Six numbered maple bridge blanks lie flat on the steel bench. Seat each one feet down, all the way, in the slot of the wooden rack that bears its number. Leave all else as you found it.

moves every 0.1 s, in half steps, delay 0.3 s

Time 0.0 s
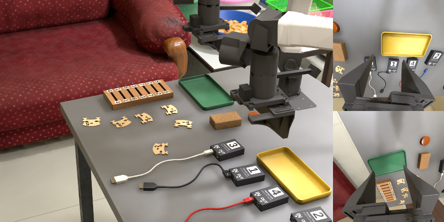C532 R540669593500600499533499405075 L564674513500600502532502405075

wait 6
L500500500
hold
hold
R500500500500500500487 L467518530517488506460
L430532559536476512460
R498500499500498500500 L384534590562464522460
R489502496499494504500 L346528606581456529476
R463506479495478509500 L324516608593456536500
R432512459489458517500 L314498604599458538500
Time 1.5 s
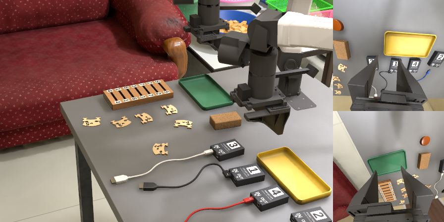C532 R540669593500600499533499405062 L561674516497600508535508407041

R399524427484434524500 L321474592602468541500
R371534395480414531500 L331454577602476541500
R364540373476404534500 L351440552599484542500
R368544357476400534500 L373432530597492544500
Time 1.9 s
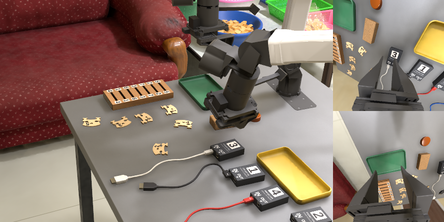C532 R539669592500600498537498407062 L543677525481591536548540422028

R382544350477402532500 L401430507591502543500
R397542345477404532500 L428430487583510545500
R413540347478412528500 L458430471576516546500
R427540354481422527500 L484434458569522548500
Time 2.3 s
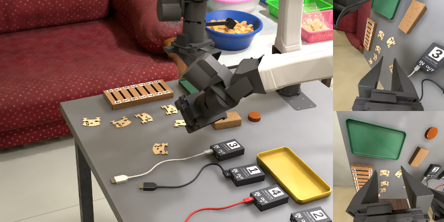C532 R523676575493599488574497433062 L520671532457560568543579457028

R444538373483436521500 L512444447561528549500
R458538396487450517500 L534456440550530547500
R479542432491466507500 L553474439539532543500
R495542462496480500500 L563492441530530539500
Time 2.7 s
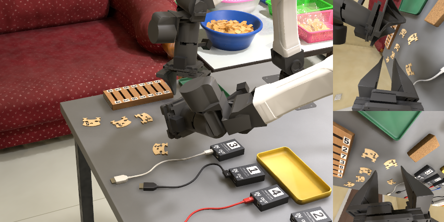C532 R514683555491597477594501466062 L512663526451526583525596485028

R501534481499488497500 L562506449522526532500
L557518458515522523500
R509524493 L546522468
L534524479
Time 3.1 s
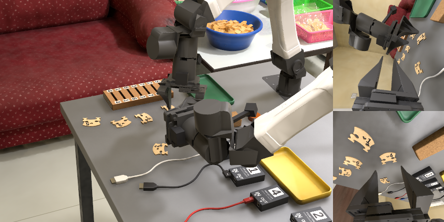C532 R512688547491596474598503480062 L515659518456503590508600500028

L522522487504508501500
L514524492501504498500
hold
L507528494
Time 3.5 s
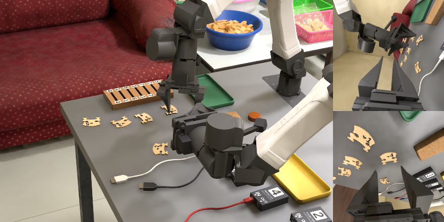C532 R512689546491596473598503481062 L521659512463494593498600506028

hold
hold
R507532488499498497500
R506546483496502499500
R509558482
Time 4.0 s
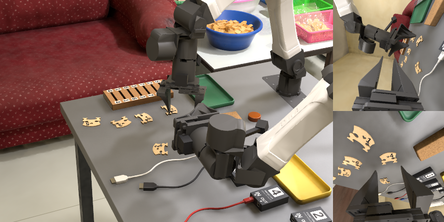C532 R512689546492596473598503481062 L522659512463493593497600506028

R510564485
R511560487498502495500
R511552489
R513546494500502494500
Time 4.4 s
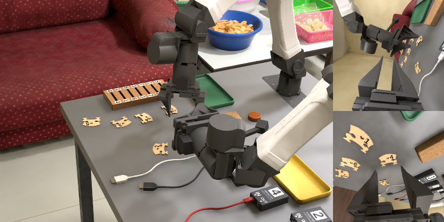C532 R512692546491596473598504481062 L522659512463493593497600506028

R517542496501502492500
R518538498
hold
R518532498501500492481
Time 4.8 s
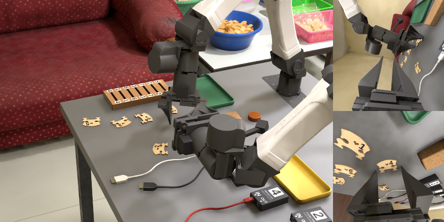C532 R513697546491596473598503481062 L522659512463493593497600506028

hold
hold
R518532498501500492494
hold
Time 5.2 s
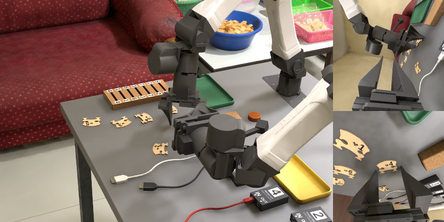C532 R513698546491596473598503480049 L522659512463493593497600506028

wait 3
R520484499502494494500
R521436502501486496500
R528392504504474495500 L502524494
R532352506506464496500 L499524502500498496500
R526330499503456503500 L483528532500494496500
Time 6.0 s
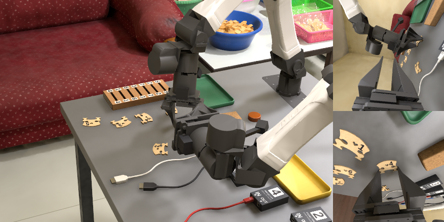C532 R513698546491596473598503481045 L522660512463493593497600506028

R529336498500452504500 L470536568500490496500
R536368501503456503500 L462548612500488496500
R537400504504462501500 L461556648
R530428501502470501500 L469550653498494495500
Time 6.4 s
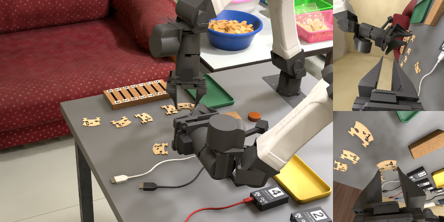C532 R514681545494596474600504492045 L522660513463493593498600506028

R520446497 L477542633
R511458494497486503500 L480532591498494495500
R505466491 L481524555498494495500
R505474491494494504500 L483522528
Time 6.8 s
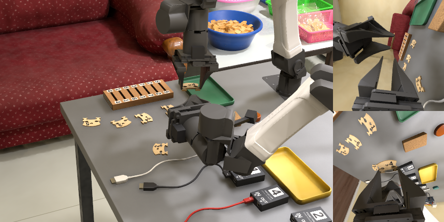C532 R517669545497597475600505508045 L520664534463492593497600507028

hold
L486524503498496495500
hold
hold
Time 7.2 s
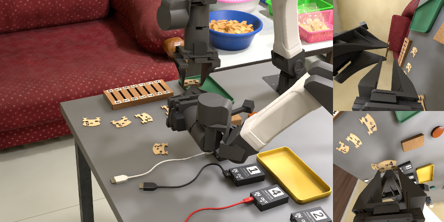C532 R517667546497597476599505510045 L520664543463492593497600508028

L496486509503494499500
L501460520508490501500
L495482535503490497500
L491510550500492496500
L493518553498496495500
L488518543
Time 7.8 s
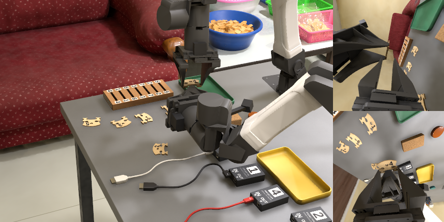C532 R517667546497597476599505510045 L519663544461492592498600508028

L486522527
L485530511496496494500
hold
hold
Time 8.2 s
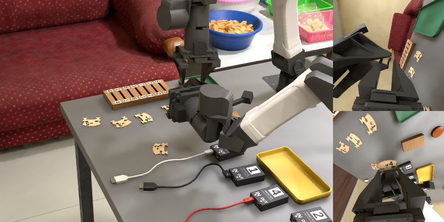C532 R517667546497597476599505510045 L520661550461490592497600509028

L487530506
L487528506495498496472
hold
hold
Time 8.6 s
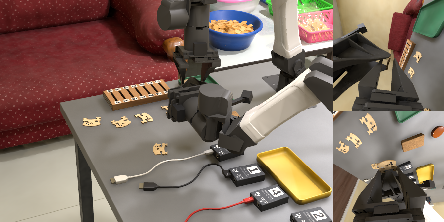C532 R517667546497597476599505510045 L519662551461491592498600509028

L490528505
hold
hold
R504478491494494504511
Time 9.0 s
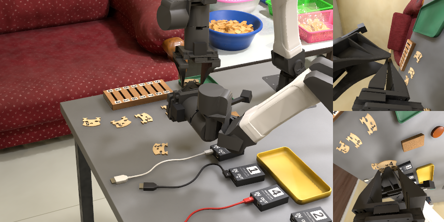C532 R517667546497597476599505510045 L519662551461491592497600509003

hold
hold
hold
R506464496490496505512 L492504503500494506500
R510442508481500505500 L494460498504488523500
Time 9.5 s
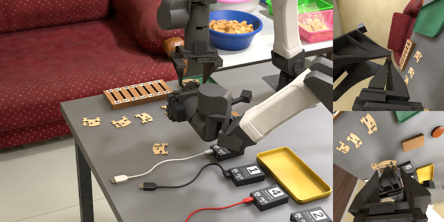C532 R517667546497597476599505510056 L519662551461491592497600509003

R513412518470522501500 L494432493509480538500
R513380527458558492500 L491418490511474549500
R501382526450594479500 L494414489512472552500
R485414507447620465500 L495412490511474549500
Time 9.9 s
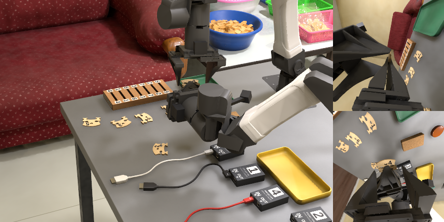C532 R517666546497597475599505510068 L519662551460491591497600508003

R481450493449630448500 L499412491511478545500
R484474485452630436500 L501416492510480540500
R479476481452628430500 L498442493509482533500
R473478481453626426500 L493484495505482526500
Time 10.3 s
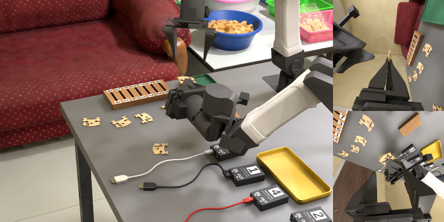C532 R514652551488590458596499471068 L516658549453482586480598509003

R479482488456624419500 L490496498504482523500
R495490492461622406500 L487486499504482527500
R500490494463620400500 L485478501506482528500
R498488493463616396500 L485476501506482530500
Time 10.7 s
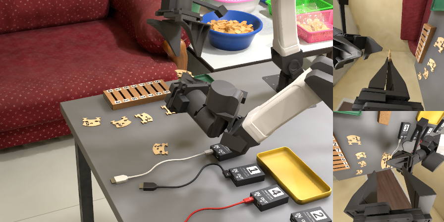C532 R513650552487585449560465428068 L515654549449474582468594510003

R496486494462614391500 L485476501506482530500
R491488496463610389500 L485476499506480530500
R483494494464598394500 L484478498507478533500
R470504489464584405500 L484478496507478533500
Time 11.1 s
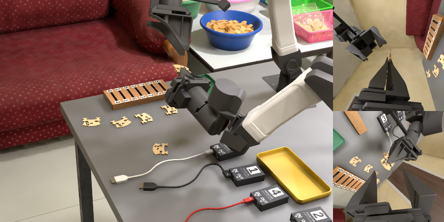C532 R511648553489580441499441420068 L514650548447468578458590509003

R465508474465558424500 L482476495506476534500
R465512452468530449500 L482476495506476534500
R474514445475504471500 L484478496508478531500
R489514451482488487500 L487482499
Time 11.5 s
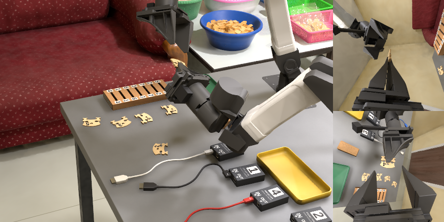C532 R508647553493574433443442442068 L512647547445460574447585507003

R498506461487484495500
R501498475 L494500504
L496506505503496508500
R500494494496494500500
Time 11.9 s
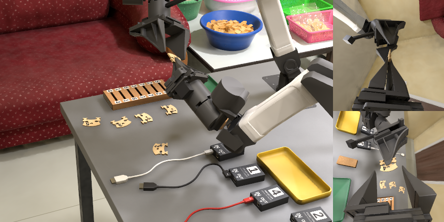C532 R506650549500568427430448451068 L511643546445453569438579504003

hold
hold
hold
R499498497502502505492
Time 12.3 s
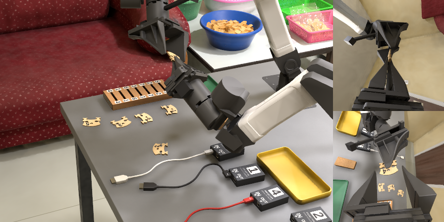C532 R506650546503566425432446449068 L510643546445451567436577504003

R497494503508506514500
R495492513509510516500
R495490519511512517500
R497484520
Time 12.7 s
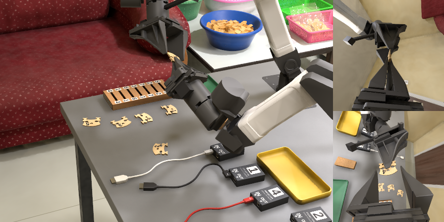C532 R506650546503566425433446449060 L510643546445451567436577504003

R497484514
hold
R498496510503506503500
hold
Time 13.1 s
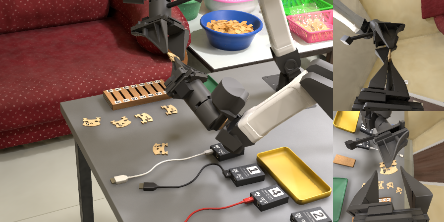C532 R505649548497568427434444450060 L510643546445451567436577504003

R499496508503506503477
hold
R499496508
hold
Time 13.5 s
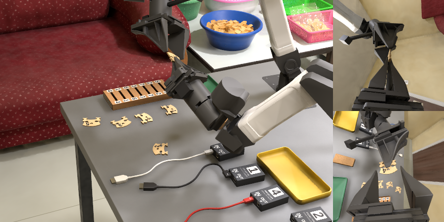C532 R505649548497569427435444450058 L510643546445451567436577504003

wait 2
R499494508503506503490 L500504506500498504513
hold
R502494507501504503500
hold
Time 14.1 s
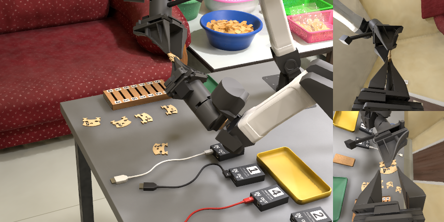C532 R505649548496569428435444450044 L510643546445451567436577504003

R499502519507496505500 L507502494499504502512
R492518542517484511500 L520496476498512495500
R474540569535466526500 L529516451493524478500
R443566598555444547500 L539554427484538453500
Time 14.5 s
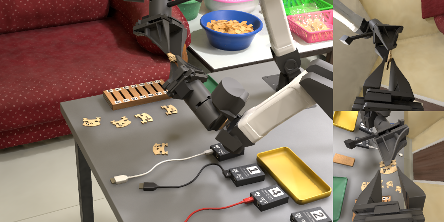C532 R505649548496569428434444450044 L510643546445451567436577504027

R417594610575424561500 L545562399480548435500
R404612607589408569500 L551550383482556424500
R387612600599402572500 L563534381486558420500
R367600595604400576500 L574520391491558422500
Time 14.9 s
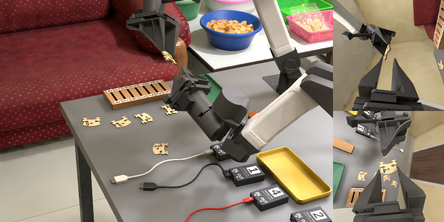C532 R499652555494577436450442436044 L513651541445461574447584505028

R357586582603404572500 L574510408495552430500
R350574573599414566500 L567500427497542441500
R356574563588428555500 L552494447498532454500
R381588553575442539500 L541490464
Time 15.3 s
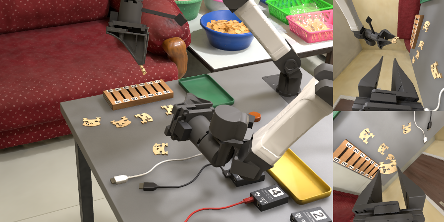C532 R485664565485591463492461408044 L516657523450481584474596506028

R415574538555460530500 L529486481501514481500
R447542520534476524500 L519484490500508489500
R477520510519486518500
R492498503508492514500
